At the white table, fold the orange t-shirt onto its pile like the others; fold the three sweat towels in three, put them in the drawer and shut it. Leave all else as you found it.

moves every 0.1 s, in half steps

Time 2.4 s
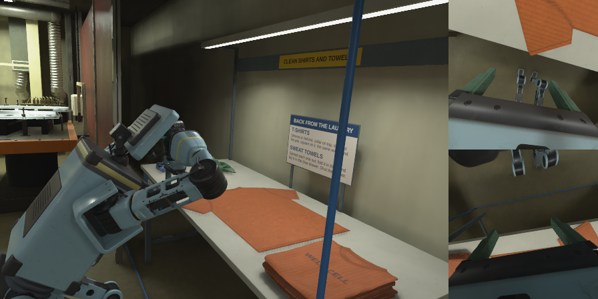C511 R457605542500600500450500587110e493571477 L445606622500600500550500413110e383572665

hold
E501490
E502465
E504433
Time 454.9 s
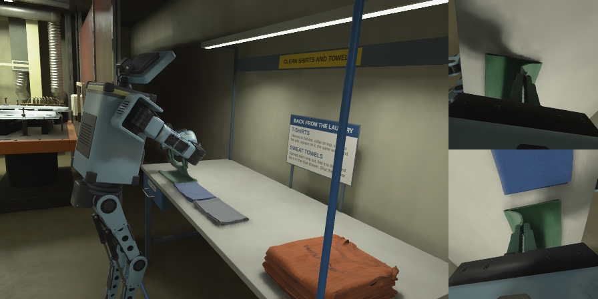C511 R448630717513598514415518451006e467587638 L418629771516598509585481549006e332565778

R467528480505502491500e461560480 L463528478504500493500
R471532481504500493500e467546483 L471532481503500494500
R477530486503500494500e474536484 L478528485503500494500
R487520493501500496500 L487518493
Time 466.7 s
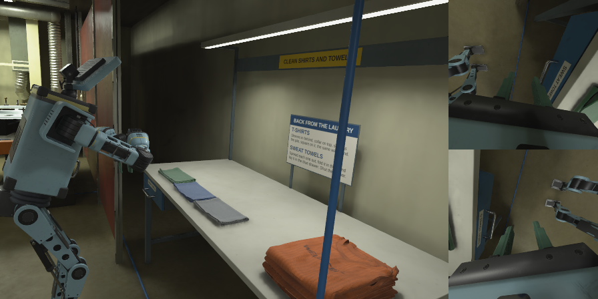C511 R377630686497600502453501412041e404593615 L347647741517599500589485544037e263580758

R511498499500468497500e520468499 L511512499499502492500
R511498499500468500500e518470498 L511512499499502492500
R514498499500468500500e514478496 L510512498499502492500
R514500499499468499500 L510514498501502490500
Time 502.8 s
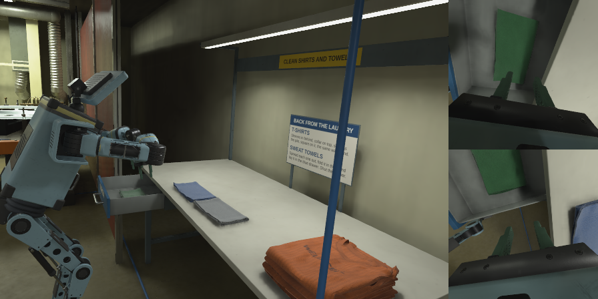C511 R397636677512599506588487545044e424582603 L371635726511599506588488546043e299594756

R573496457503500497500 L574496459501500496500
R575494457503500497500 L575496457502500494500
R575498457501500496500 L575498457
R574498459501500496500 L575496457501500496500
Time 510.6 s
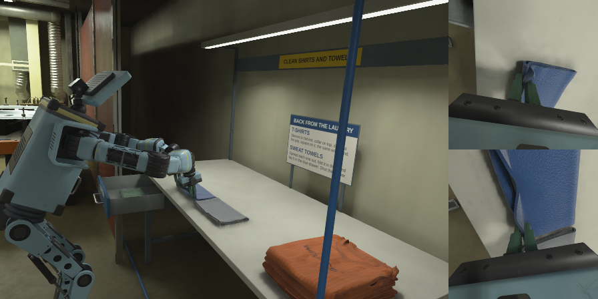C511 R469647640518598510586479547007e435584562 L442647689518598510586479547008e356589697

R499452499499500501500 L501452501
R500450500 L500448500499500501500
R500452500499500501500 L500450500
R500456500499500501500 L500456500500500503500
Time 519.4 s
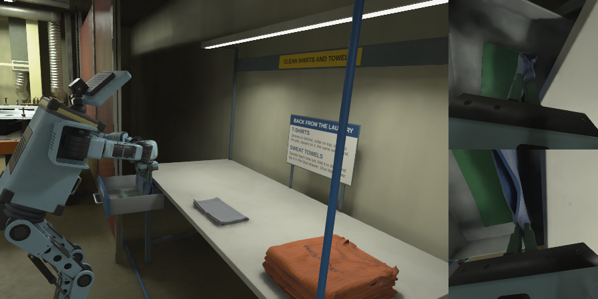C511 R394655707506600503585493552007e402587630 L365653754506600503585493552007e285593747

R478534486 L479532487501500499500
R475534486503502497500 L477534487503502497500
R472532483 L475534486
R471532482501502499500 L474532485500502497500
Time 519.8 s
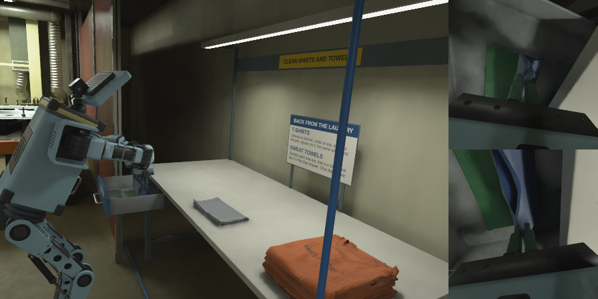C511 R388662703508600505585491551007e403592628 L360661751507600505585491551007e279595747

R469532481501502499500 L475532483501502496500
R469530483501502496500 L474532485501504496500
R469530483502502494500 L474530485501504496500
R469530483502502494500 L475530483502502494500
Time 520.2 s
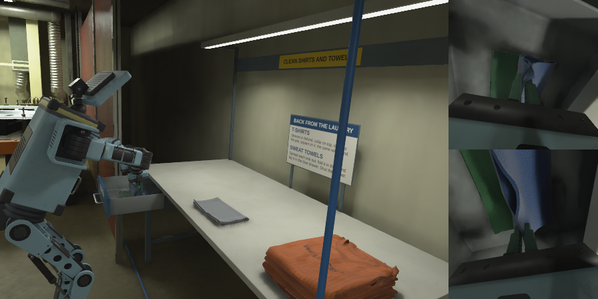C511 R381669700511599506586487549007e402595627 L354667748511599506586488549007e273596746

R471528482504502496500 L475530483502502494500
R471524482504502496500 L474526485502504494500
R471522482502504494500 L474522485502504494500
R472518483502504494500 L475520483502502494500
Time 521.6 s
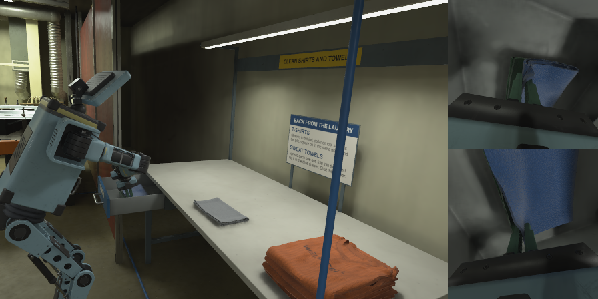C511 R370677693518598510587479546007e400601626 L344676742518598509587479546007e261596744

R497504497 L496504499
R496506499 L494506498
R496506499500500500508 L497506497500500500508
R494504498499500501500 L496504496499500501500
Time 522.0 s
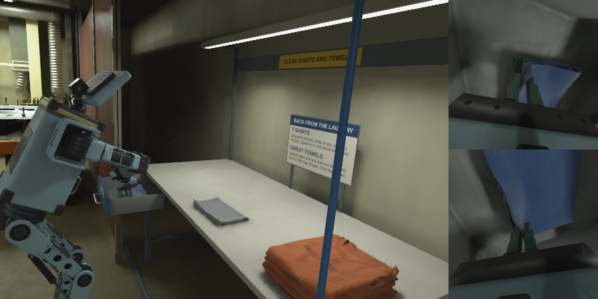C511 R369678693518598510587479546007e399602626 L343677741518598509587480546014e261596744

R491502495499500504519 L493502496499500504512
R490500494498500506500 L488500495498500506500
R490500494496500507508 L490500494496500507508
R488498492496500507500 L488498492496500507500
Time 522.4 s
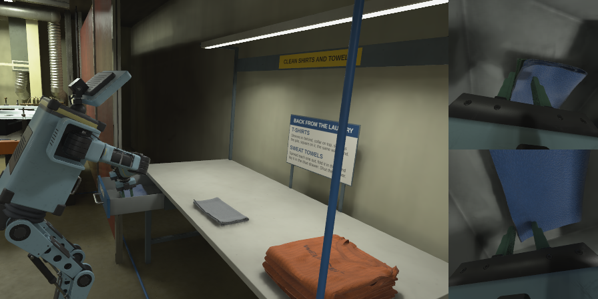C511 R367678691514599507587485546034e400602626 L341677740514599507587485546034e261596744

R487498491495500509503 L487498491495500509503
R485496492495500509500 L485498492495500509500
R485496492496500507500 L485496492496500507500
R487492491498500506500 L485492492498500506500
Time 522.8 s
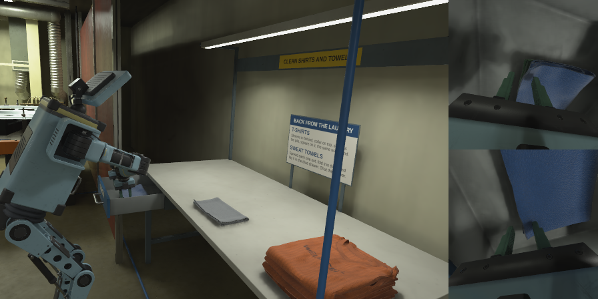C511 R364677689508600504588491546037e400603625 L338676738508600504588491546037e261595744

R488486492496500504500 L487486494498500506500
R491472495496500504500 L491472495498500506500
R494458498499500504503 L494458498499500504503
R499442499 L497442500
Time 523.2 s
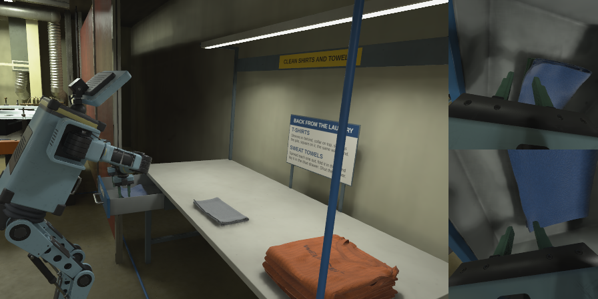C511 R362672689505600503588494546040e402601625 L336671737505600503588494546039e260593745

R501436499 L500436500e493470507
R501454501 L500456500
L500484500
hold
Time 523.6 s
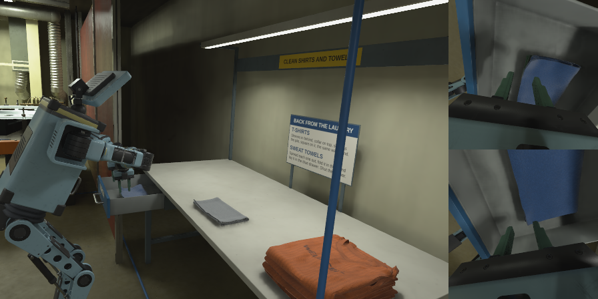C511 R362662689505600503588495546040e404596625 L336662737505600503588495546040e258589746

hold
hold
hold
R504476501 L504476501
R510452501500498500503 L507452501500498500503
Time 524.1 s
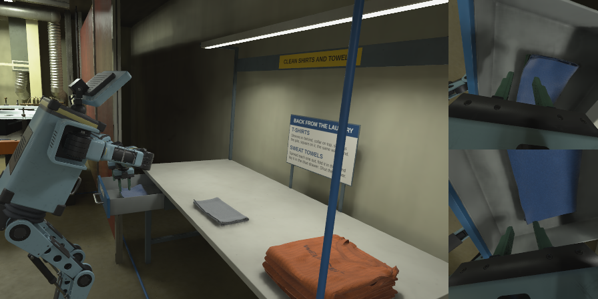C511 R363659689505600503588495547042e404596625 L337658737505600503588494546040e259588746

R516440500 L511440499500496500500
R521442500500498500500 L515442498
R527448497499498499500 L522448496500498500500
R535454494500498497500 L532454494501498499500
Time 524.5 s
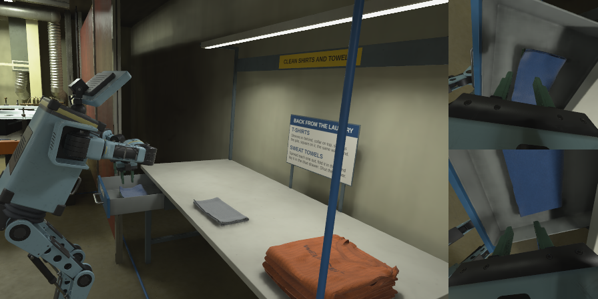C511 R368647688505600503587494548043e408589624 L341646737505600503587494548043e260586747

R549456487 L547458486503500497500
R561458479503500497500 L560460478503500497500
R573462472502500494500 L573462472501500496500
R582466465502500494500 L583466467502500494500e584510505
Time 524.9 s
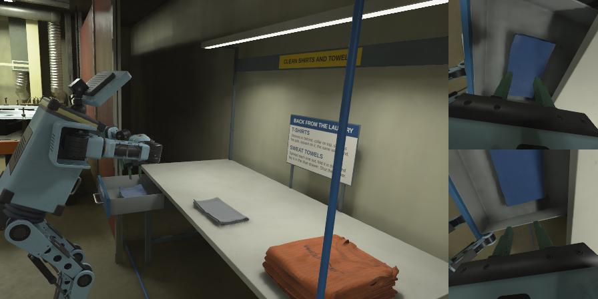C511 R382639683508600505587491548043e417583617 L354638731508600504587491548043e273588748

R584474462501500496500 L587474462502500494500e591508500
R586480461501500496500 L588482461504500496500
R583490461501500496500 L584490462503500497500
R583494461503500497500 L581496463501500496500
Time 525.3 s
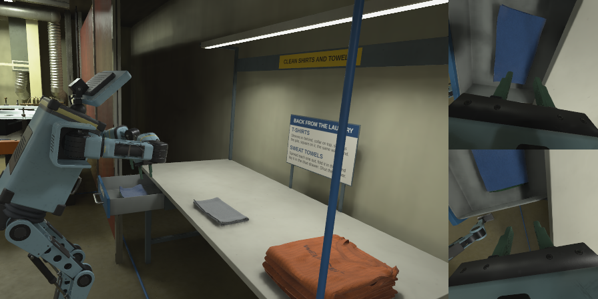C511 R400635675511599506587487548043e426580604 L373634723511599506587488548043e293590747

R584496460504500496500 L581498460502500494500
R583498458502500494500 L583498458502500494500
R582498455501500496500 L582498455501500496500
R582498455501500496500 L582498455501500496500
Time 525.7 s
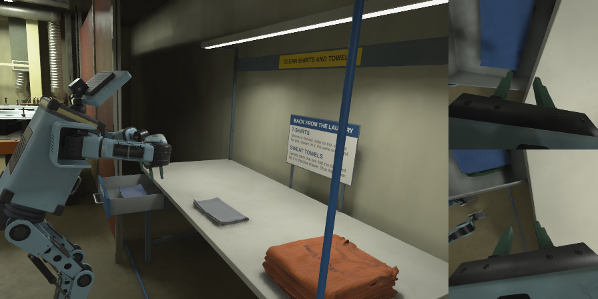C511 R415634666514599508586484548043e432578590 L388634714513599507587485548043e311592741

R582498455 L580498456504500496500
R578500454501500496500 L580498456504500496500
R575500454 L578498454501500496500
R572500455503500497500 L572500455501500496500
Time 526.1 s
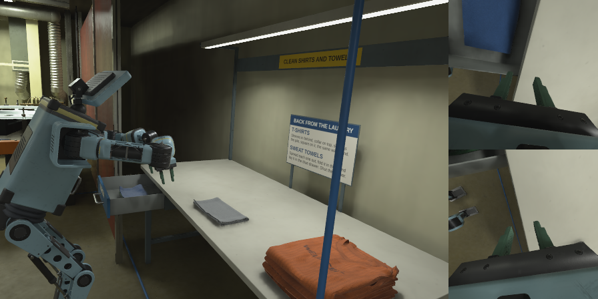C511 R434634655516598509586481548043e436578576 L407633703516598509586482548043e327592732

R572502455 L570502455
R568504456e504492450 L567502458
R564504458 L564504458
R560504460500500497500 L560506460500500497500
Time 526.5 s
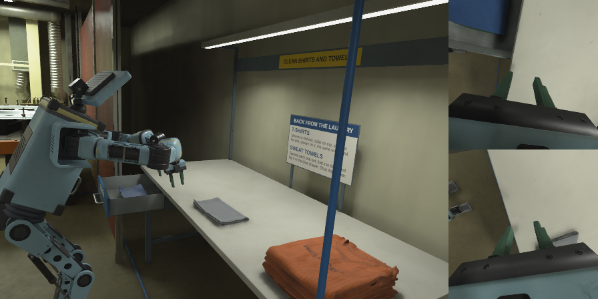C511 R448635646517598510586480547043e436576565 L421634694517598509586481548043e340590721

R554504460 L556504461
R552504463 L552504463
R547506465 L547504465501500499500
R541506469 L542504471
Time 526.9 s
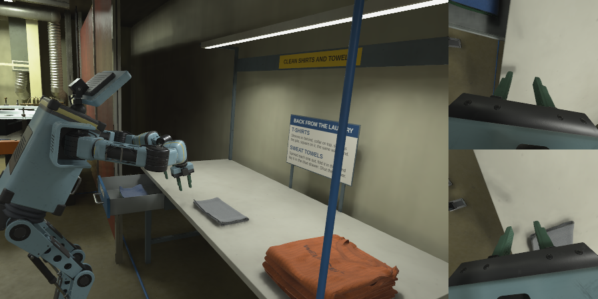C511 R459636637518598510586480548043e436577557 L432635686517598510586480548043e349588710

R523502483 L524502482
R508500494
hold
hold
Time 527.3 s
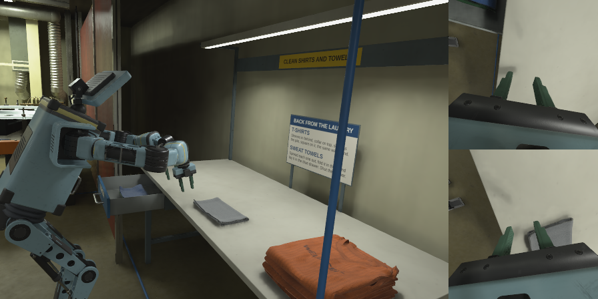C511 R461636636518598510586480548043e436577555 L434635684518598510586480548043e351588706

hold
hold
hold
B500497500
B499492500
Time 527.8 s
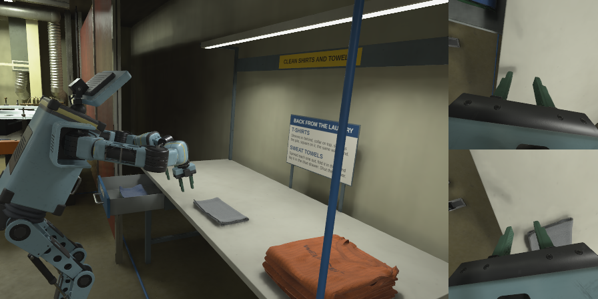C511 R461636636518598510586480548043e436577555 L434635684518598510586480548043e352588706

B499487500
L503500497 B498483500
B498480500
B498477500
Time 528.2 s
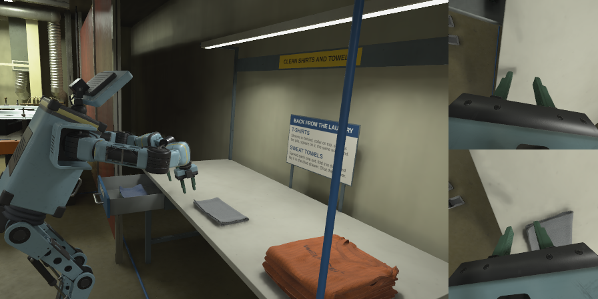C511 R464636630518598510586480548043e439577549 L437635678518598510586480548043e355588700

B498473500
L501500499 B497470500
R501500499 B497468500
B496466500
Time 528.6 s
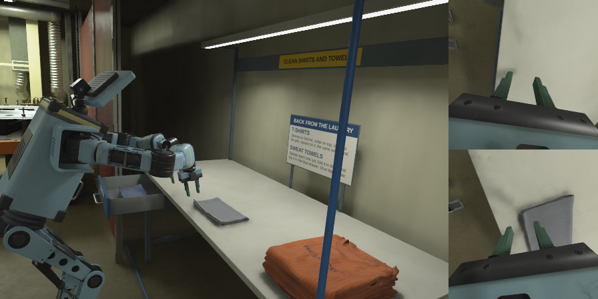C511 R470636620518598510586480547043e446577539 L443635669518598510586480548043e361588689

B496464501
B496463501
B497462500
B497461500
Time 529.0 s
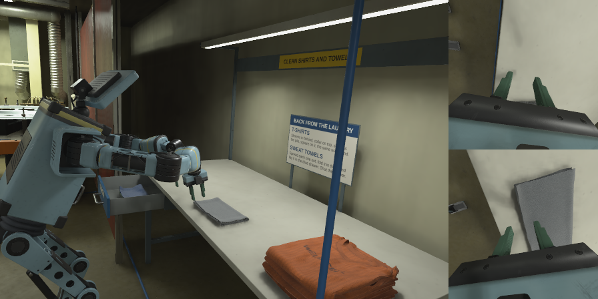C511 R478636605518598510586480548043e454577525 L452635653518598510586480548043e369588676

B496461500
B496462500
B496464500
B497465500
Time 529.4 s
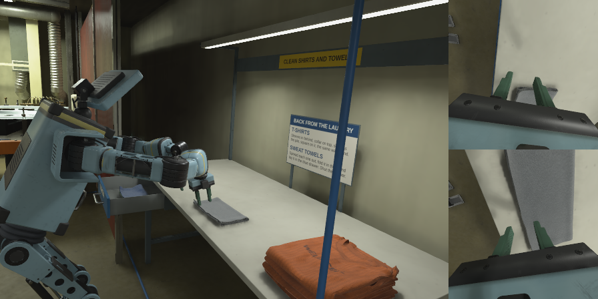C511 R487636591518598510586480548043e462577510 L460635639518598510585480548043e377588661

B497467500
B497469500
B497472500
B498475500
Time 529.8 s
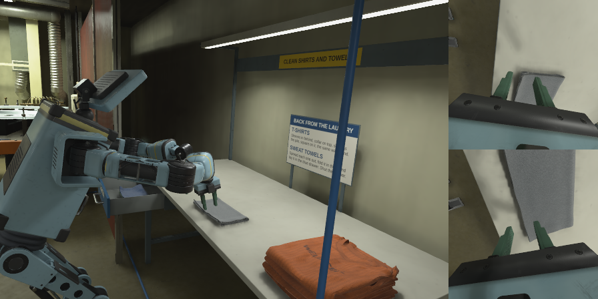C511 R494636579518598510586480548043e469577499 L467635627518598510586480548043e384588649

B498478500
B498482500
B498486500
B499490500
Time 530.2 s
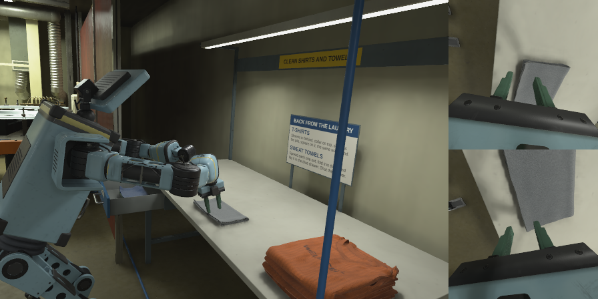C511 R498636572518598510586480548043e473577492 L471635620518598510586480548043e388588642

B500494500
hold
hold
hold
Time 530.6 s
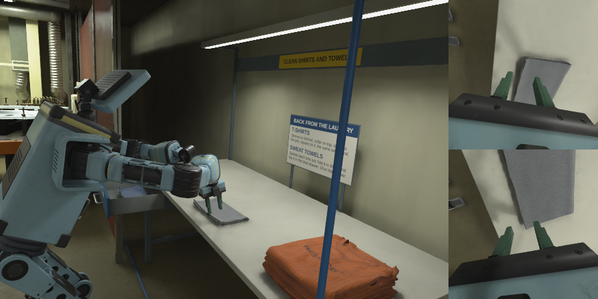C511 R499636571518598510586480548043e474577490 L472635619518598510586480548043e389588641

hold
hold
R507508504 L507508504
R515516508500498500500 L513516506500498500500
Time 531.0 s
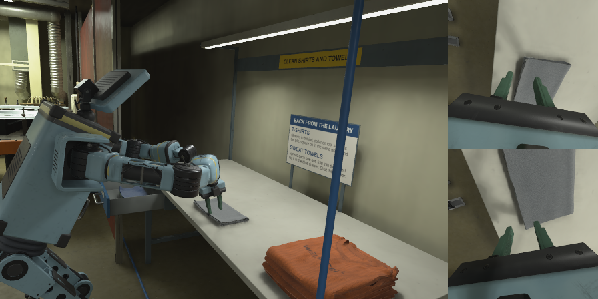C511 R499637571518598510586480548043e474577491 L472636619518598510585480548043e389588641

R520522510 L516524506
R520526507500498500500 L516526506500498500500
R513530506 L513530504
R507530504 L506530502501498499500
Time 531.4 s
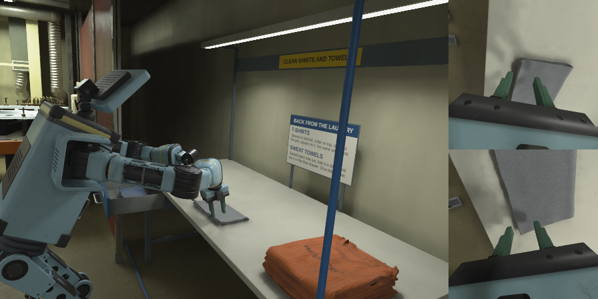C511 R503642573518598510585480549043e474579494 L475641620517598510585480549043e391589637

R503530503501498499500 L503532503
R501532501 L501530501
R501530501500500500500 L501528499
R501526501 L500524500
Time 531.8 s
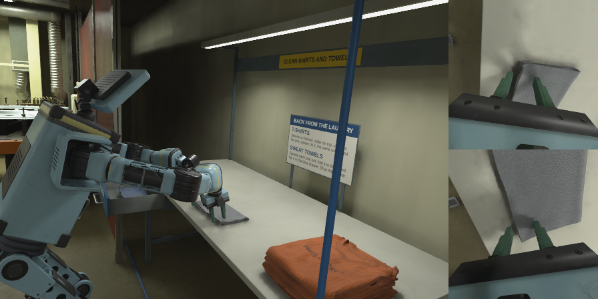C511 R503649573518598510584479549043e473582495 L476648621518598511584479549043e391592635

R500516500 L500516500
hold
L500500500
hold
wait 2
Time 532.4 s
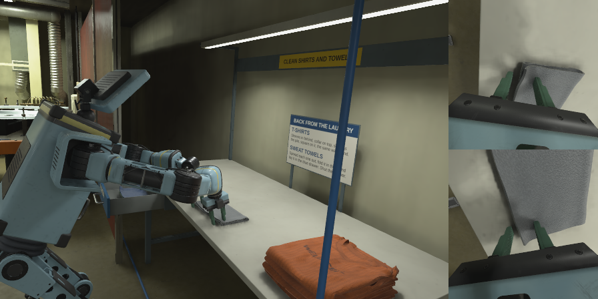C511 R503651573518598510585479549043e473583495 L476650621518598511584479549043e391593635

R500502500 L500502500
R500504500500500500495 L500504500500500500495
R503504500 L501504501
R504502501500500500491 L503502503499500501490
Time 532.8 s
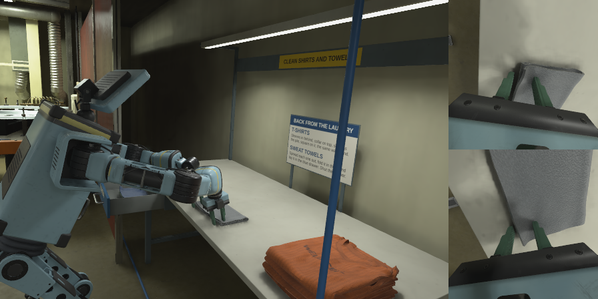C511 R504651573518598511584479549034e473583495 L476650621518598511584479549033e391593635

R504502504 L506500502
R504502504500500500494 L506500502500500500494
L504502504
R503502503499500501494 L503502503500500500494
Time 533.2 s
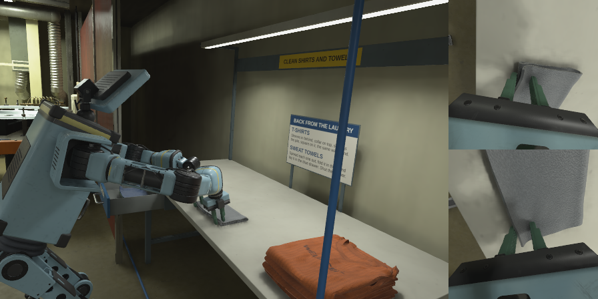C511 R504651574518598511584479549023e473583495 L477650621518598511584479549022e391592634

R506502502 L504502501
R506502502500500500494 L506502502500500500494
R506502502 L506502502
R504502501500500500493 L506502502500500500494
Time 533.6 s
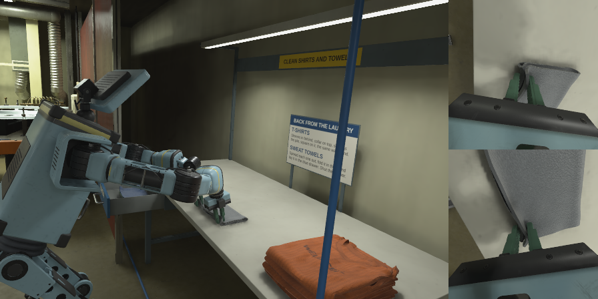C511 R505650574518598511584479549017e473583496 L478650622518598511584479550017e392592633

R506502502 L506502502
R506504502500500500495 L504504504500500500495
R506504502 L504504504
R504506501 L504504504
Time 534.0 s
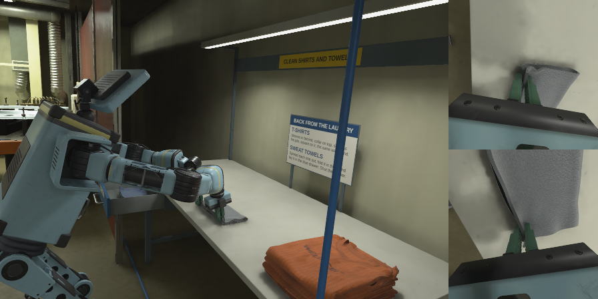C511 R506650575518598511584479549009e473583497 L478650622518598511584479549008e393591632

R506506502 L504504504
R506506502 L504504504
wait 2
L501504501
hold
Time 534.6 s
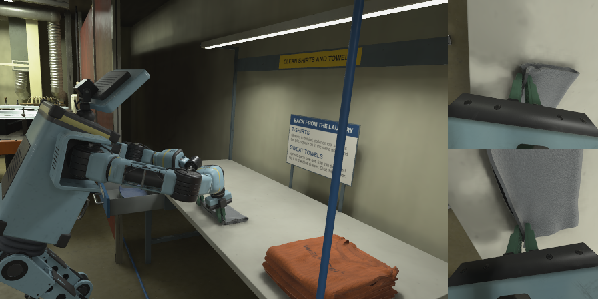C511 R507650575518598511584479549009e473583498 L479650622518598510584479550008e393591631

hold
R501490501 L501488501
R501474501 L501472501
R501460499499500501500 L501458501
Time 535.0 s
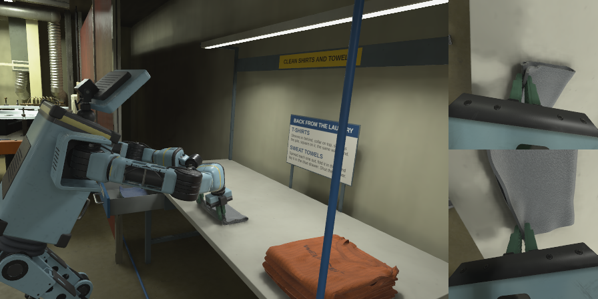C511 R507647575518598511584479549008e474582497 L479646623518598510584479550007e393589632

R500454497 L500452500499500501500
R500448500 L500450500
R500452500499500501500 L500452500
R500456500 L500456503500500503500
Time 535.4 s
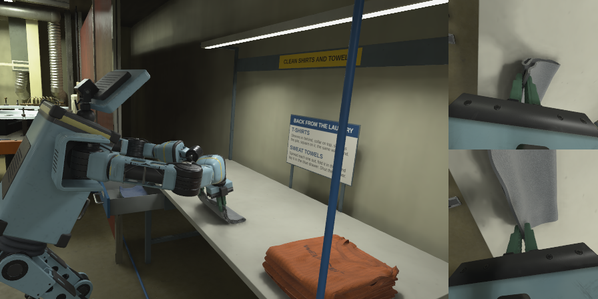C511 R507636575517598510585480549008e474578497 L479635623517598510585480550007e394584633

R500464500499500501500 L500462503
R500478500 L500480500
hold
L500500500
L500500500
